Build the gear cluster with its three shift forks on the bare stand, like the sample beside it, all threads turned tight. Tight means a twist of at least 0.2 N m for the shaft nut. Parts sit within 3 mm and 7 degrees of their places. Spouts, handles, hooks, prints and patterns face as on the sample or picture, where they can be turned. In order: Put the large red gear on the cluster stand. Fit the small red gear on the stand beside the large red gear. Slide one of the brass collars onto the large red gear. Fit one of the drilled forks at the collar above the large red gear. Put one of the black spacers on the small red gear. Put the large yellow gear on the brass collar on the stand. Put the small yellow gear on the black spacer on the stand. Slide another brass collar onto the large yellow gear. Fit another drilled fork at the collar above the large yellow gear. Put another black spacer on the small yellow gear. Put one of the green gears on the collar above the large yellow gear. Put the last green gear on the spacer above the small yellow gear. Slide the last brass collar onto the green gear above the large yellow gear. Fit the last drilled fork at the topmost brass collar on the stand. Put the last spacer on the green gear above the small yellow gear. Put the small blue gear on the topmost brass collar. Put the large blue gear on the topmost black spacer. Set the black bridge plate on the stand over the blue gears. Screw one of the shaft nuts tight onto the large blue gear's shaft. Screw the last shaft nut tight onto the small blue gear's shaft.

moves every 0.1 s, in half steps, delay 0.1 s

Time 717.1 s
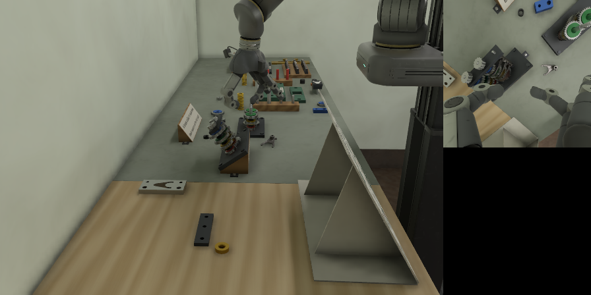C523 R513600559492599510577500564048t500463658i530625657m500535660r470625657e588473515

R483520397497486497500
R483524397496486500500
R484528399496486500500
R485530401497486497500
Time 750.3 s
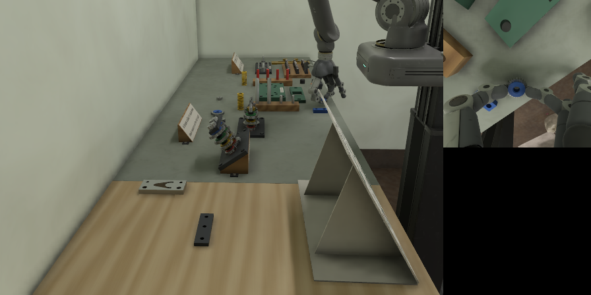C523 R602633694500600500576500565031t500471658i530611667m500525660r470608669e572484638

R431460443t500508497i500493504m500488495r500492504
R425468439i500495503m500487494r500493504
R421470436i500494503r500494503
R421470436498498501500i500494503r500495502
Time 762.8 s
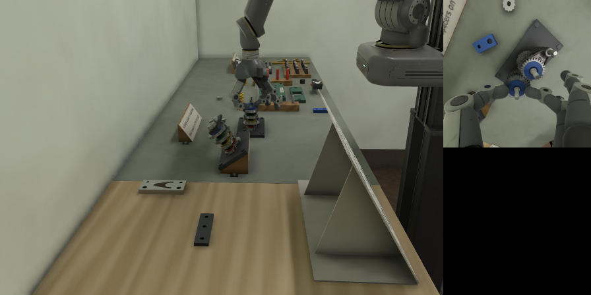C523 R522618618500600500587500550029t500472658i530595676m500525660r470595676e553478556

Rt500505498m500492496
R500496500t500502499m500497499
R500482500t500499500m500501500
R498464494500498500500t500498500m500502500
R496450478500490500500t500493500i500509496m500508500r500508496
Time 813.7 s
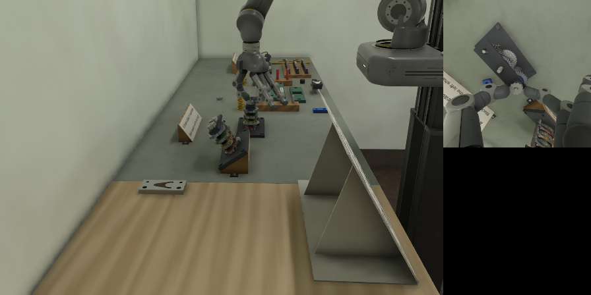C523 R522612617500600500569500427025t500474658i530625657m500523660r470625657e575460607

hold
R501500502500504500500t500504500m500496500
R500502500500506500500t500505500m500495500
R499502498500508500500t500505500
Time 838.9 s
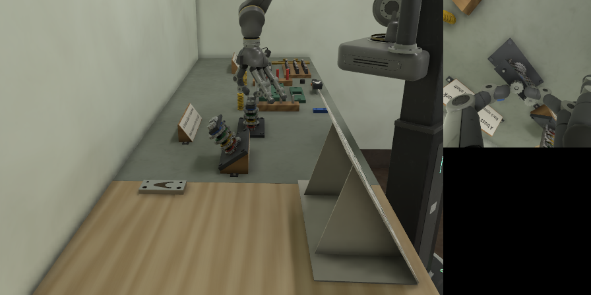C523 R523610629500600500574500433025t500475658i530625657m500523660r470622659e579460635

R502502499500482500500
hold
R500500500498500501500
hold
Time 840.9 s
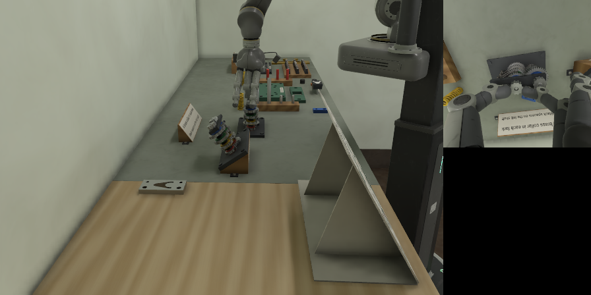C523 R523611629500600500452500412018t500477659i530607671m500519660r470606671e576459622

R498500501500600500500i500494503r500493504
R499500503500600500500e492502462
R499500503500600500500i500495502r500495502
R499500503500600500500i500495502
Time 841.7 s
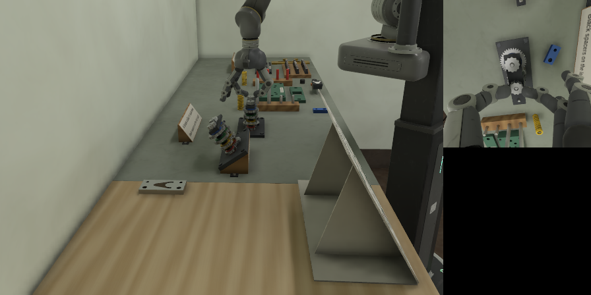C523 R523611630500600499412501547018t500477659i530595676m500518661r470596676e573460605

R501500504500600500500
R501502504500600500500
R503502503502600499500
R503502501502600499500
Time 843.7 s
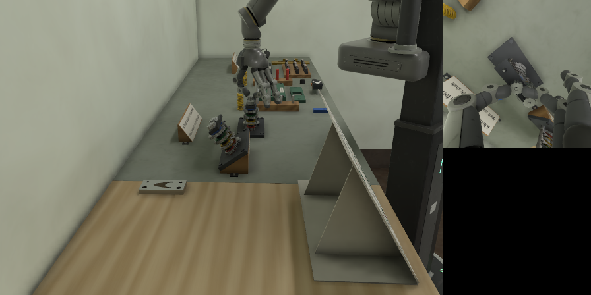C523 R523611629500600500571500430018t500477659i530595676m500518661r470595676e566487559

R500498500t500514492m500480488
R500496500500494500500t500505498m500492497
R500494500500472500500t500499500m500501500
R501496502500446500500t500498500m500502500
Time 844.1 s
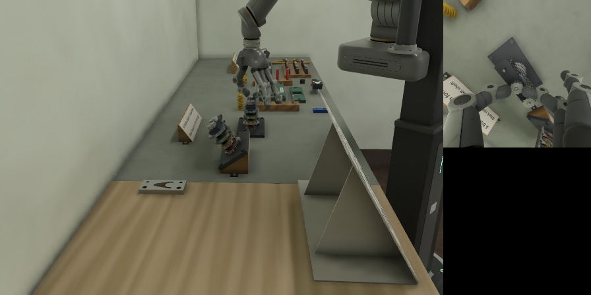C523 R523611629500600500578500437018t500477659i530595676m500518661r470595676e566485560

R501498504500420500500t500496500m500504500
R501500502500402500500t500496500m500504500
R500498500500396500500t500498499i500515492r500514493
R501498502500394500500t500500499i500517491m500502499r500520489
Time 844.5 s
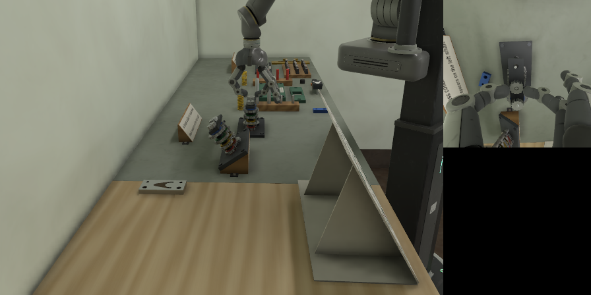C523 R523611629500600500600500502026t500473659i530598675m500523661r470598675e568476570

R501500502500392500500i500520487r500520488
R501500502500392500500i500515489m500500499r500516489
R500498500500394500500t500501500i500513490r500511491
R500498500500394500500r500507494
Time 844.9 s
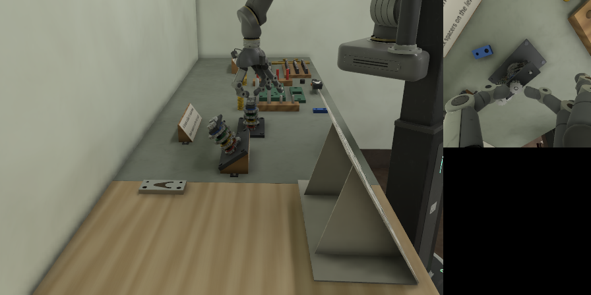C523 R523610630500600500566500575026t500474658i530620661m500523660r470620661e569468582

R498500501500394500500i500505496r500504496e506478547
R498500501500394500500
R500500500500394500500
R500500500500394500500
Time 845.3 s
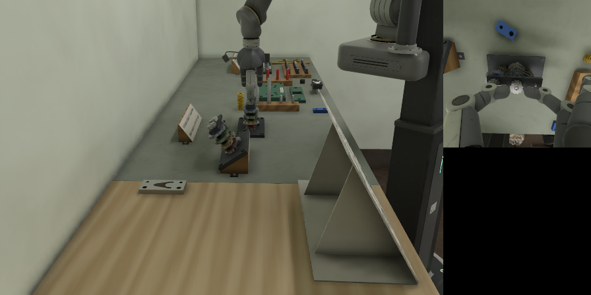C523 R523611630500600500490500599025t500475658i530624657m500523660r470624657e571463593

R500500500500394500500
R500500500499394498500
R500498500499394498500e507490540
R500498500498394501500
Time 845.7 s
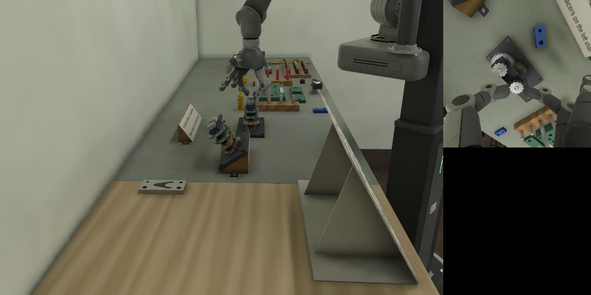C523 R523610630500600500420500560025t500475658i530624657m500523660r470624657e573460603

R500500500498394501500
R500500500500394500500
R500500500500394500500
R501500497500394500500
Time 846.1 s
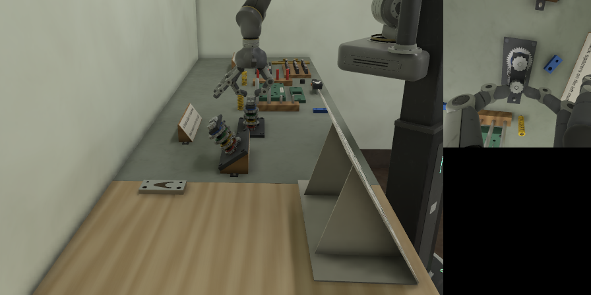C523 R523610630500600500402500481025t500475658i530624657m500523660r470624657e575459613

R502500499500394500500e506498532
R500500500500394500500
R500500500500394500500
R500500500500394500500
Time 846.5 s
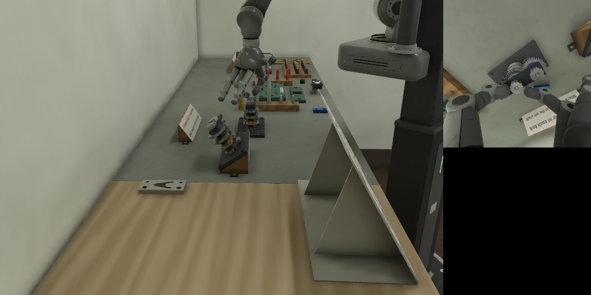C523 R523610629500600500448500415025t500475658i530624657m500523660r470624657e576459621

R502500499500394500500
R502500499500394500500
R502500499500394500500e507504534
R503500501500398500500
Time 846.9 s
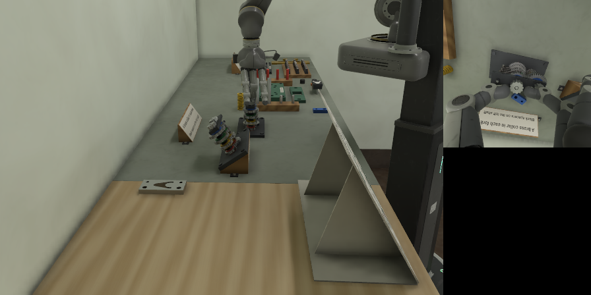C523 R523610629500600500527500404025t500475658i530624657m500523660r470624657e578459629

R503500501500412500500
R500500500500432500500
R500502500500450500500
R502502499500464500500
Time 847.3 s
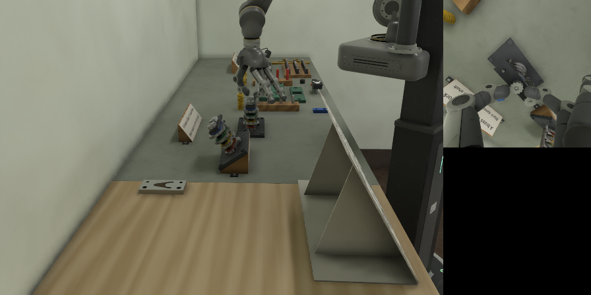C523 R523611629500600500574500433025t500475658i530624657m500523660r470624657e579460635

R502502499500482500500
hold
hold
hold
R500500500500504500500t500505500m500495500
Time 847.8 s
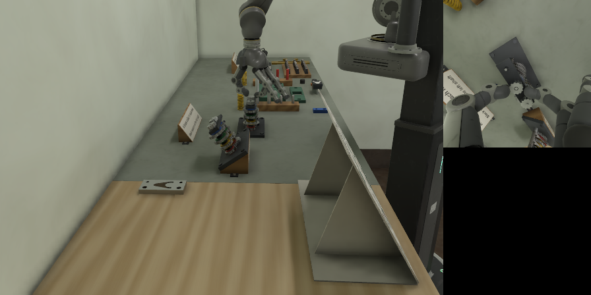C523 R523611629500600500579500439025t500475658i530624657m500523660r470624657e579460636

R502502499500506500500
R502502499500508500500m500495500
R502502499499512498500t500499499m500495500
R502500499499532498500t500502498m500496498r500500501
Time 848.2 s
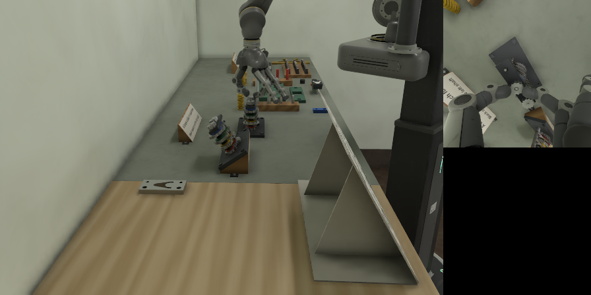C523 R523611629500600500575500434019t500477659i530624657m500519661r470624657e579461635

R502500499500554500500t500509495i500496503m500486493r500496504
R499500498500576500500t500516491i500493506m500478486r500493506e493494466
R497500499500594500500t500517490i500493506m500475484r500493506
R497500499500600500500t500518490i500492506m500474483r500492506
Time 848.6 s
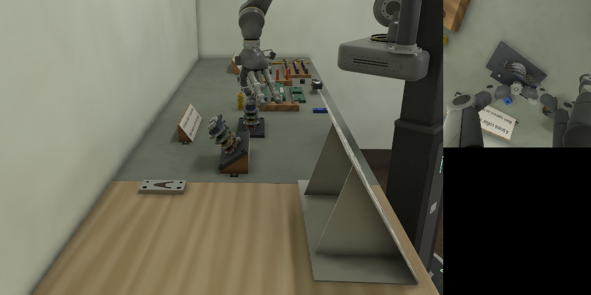C523 R523611629500600500528500404019t500476658i530619662m500518660r470619662e577460629

R498500501500600500500i500492506r500492506
R498500501500602500500i500492506r500492506
R498500501500602500500i500492505r500492505
R498500501500600500500i500492505r500492505
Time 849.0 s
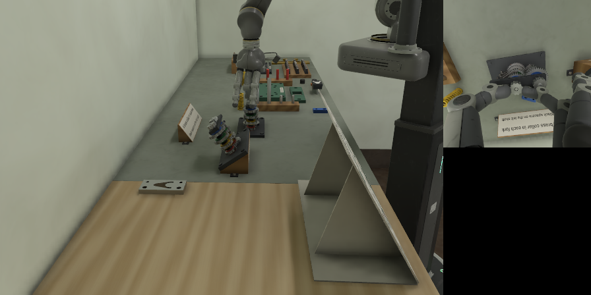C523 R523611629500600500452500412018t500477658i530610669m500519661r470610668e576459622

R499500503500600500500i500493504r500492505e491500461
R499500503500600500500i500493504r500492505
R499500503500600500500
R500500504500600500500
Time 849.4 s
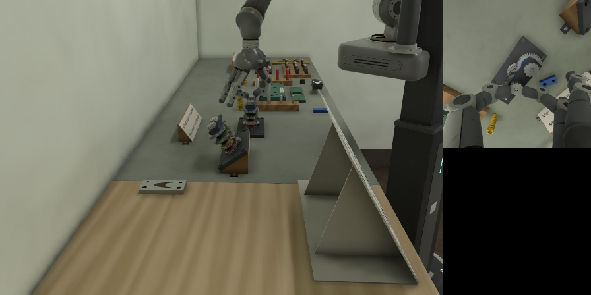C523 R523611629500600499404500471018t500477659i530601674m500519661r470601674e574459614

R500500504500602500500i500497501
R501500504502602499500
R501500504502600499500i500497501
R501500504501600502500i500496501e493508455
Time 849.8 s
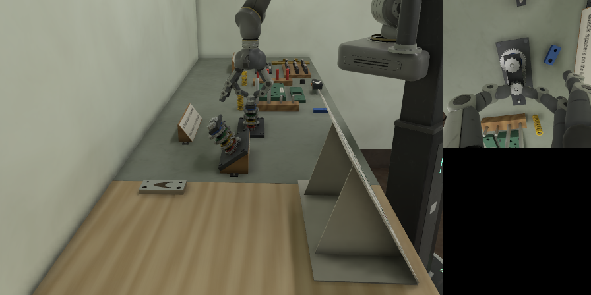C523 R522611629501600500412501547018t500477659i530598675m500519661r470599675e572461605

R504502505501600502500
R504502505500600500500
R503500503499602498500
R505502502502602499500
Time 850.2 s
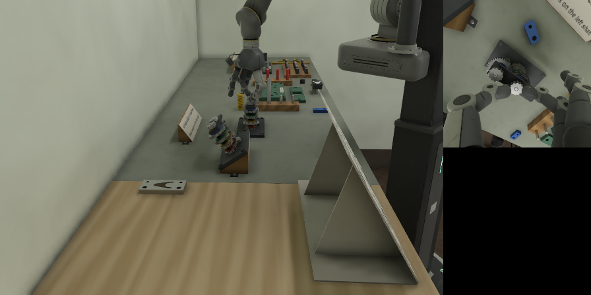C523 R523611630500600499471501596018t500477659i530594676m500519661r470599675e571463596

R505502502502600499500
R505502502502600499500
R504500500499600498500
R504502500500600500500e491528445
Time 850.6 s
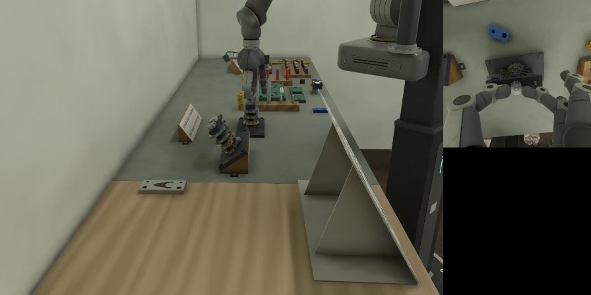C523 R523611630500600499546501589018t500477659i530594676m500519661r470599675e569467586

R504502500502600499500
R504502499501600497500
R504502499499600498500
R503502497499600498500
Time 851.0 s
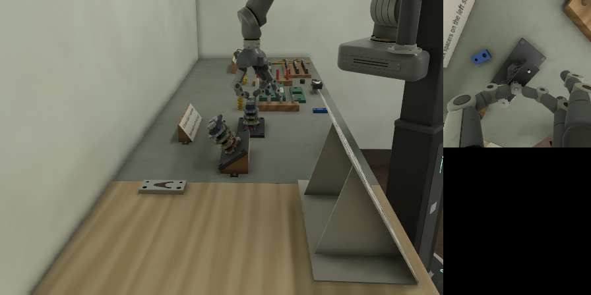C523 R523611630499600499595501531018t500477659i530594676m500519661r470599675e567473574

R503502497501600497500
R503502497501602497500
R501502497500598500500
R501502497500584500500
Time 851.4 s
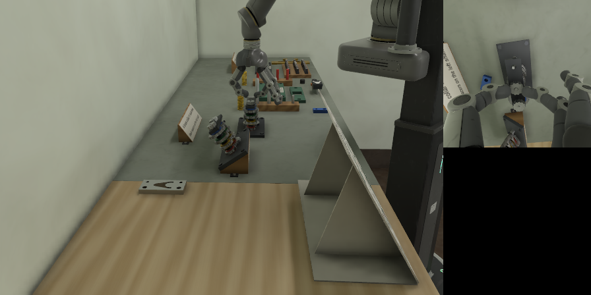C523 R523611629499600500589500455018t500477659i530594676m500519661r470599675e566482563

R501500497499564498500
R499500498499536498500
hold
hold
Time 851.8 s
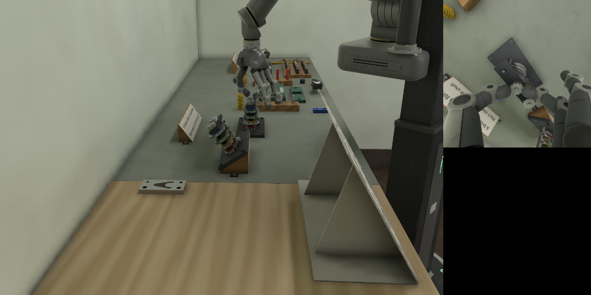C523 R523611629500600500571500430018t500477659i530594676m500519661r470599675e566487559

R499498498t500513493m500479487
R500494500500494500500t500505498m500492496
R500494500500472500500t500499500m500501500
R500494500500446500500t500498500m500502500
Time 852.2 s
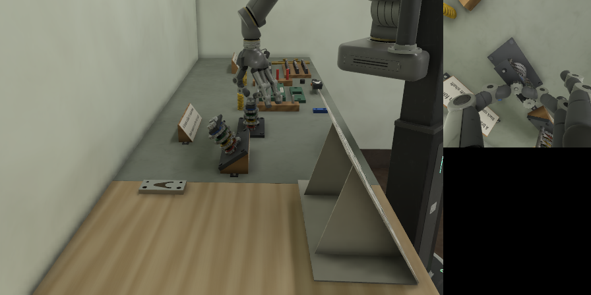C523 R523611629500600500577500437018t500477659i530594676m500518661r470599675e566485560

R501498502500420500500t500496500m500504500
R501500502500402500500t500496500i500504498m500505500r500503498e504460543
R501500502500394500500t500499500i500514493r500514491
R501500502500392500500t500500499i500522488m500502499r500519487
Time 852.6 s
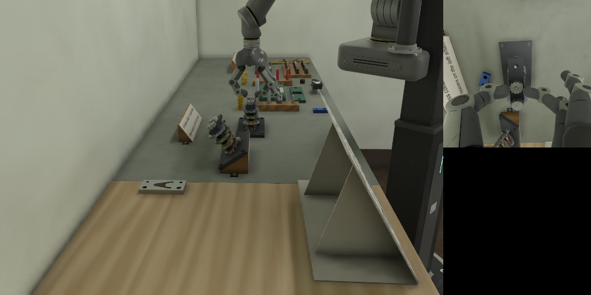C523 R523611629500600500600500502026t500473659i530599674m500523661r470603673e567476569

R501498502500392500500t500501499i500520488r500518487
R501498502500392500500i500514490r500513490
R500500500500394500500t500501500i500510492r500508494
R500500500500394500500r500505496
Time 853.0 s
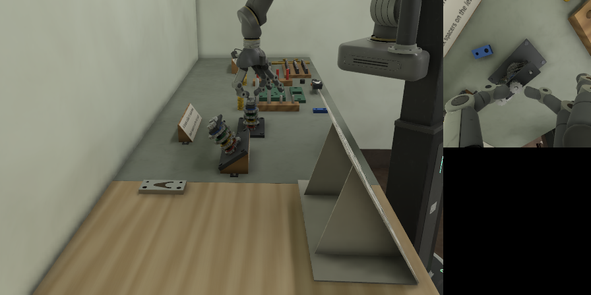C523 R523611630500600500566500575026t500474658i530620661m500523660r470623659e569468582

R498498501500394500500e508478548
R501498502500394500500i500502498
R500500500500394500500r500502498
R500500500499394498500
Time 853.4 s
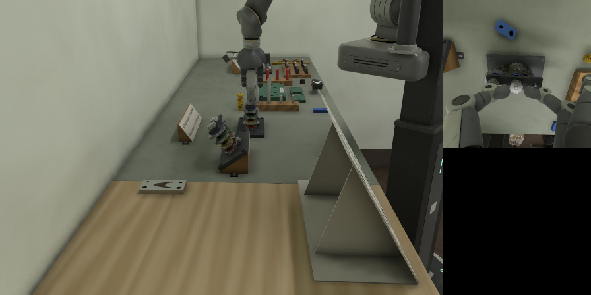C523 R523611630500600500489500599025t500475658i530624657m500523660r470622659e571463593

R498500501499394498500
R498500501498394501500
R500498500498394501500e508490542
R502498499500394500500
